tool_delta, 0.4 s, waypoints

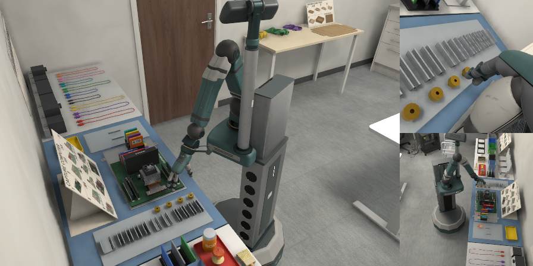R -86 970 1030, 0 100 0, -68 0 -73, 96, tips 15 -12 123, 24 105 125, 6 106 125. Base. Camera 1064, 0 57 82, 100 1 0

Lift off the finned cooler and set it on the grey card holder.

R400536445501499523500t500500500i500501500m500500500 B500500500
